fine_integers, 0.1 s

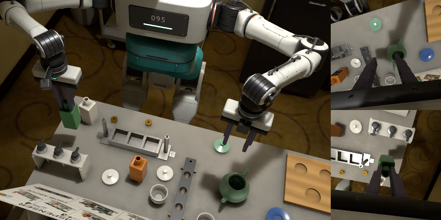R 462 -223 223, 0 0 -100, 0 -100 0, 21. L 480 320 226, 0 0 -100, 17 99 0, 50. Base. Camera 1049 179 1110, -58 -8 -81, -21 98 5
46185,-22304,22326,-31395,-51,-9,2110,47998,32047,22626,-2705,-31284,8,5033,0,0,0

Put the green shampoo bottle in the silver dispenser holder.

45895,-18954,26026,-31394,223,-9,22,47996,32066,22622,-2706,-31286,17,5033,1,2,1
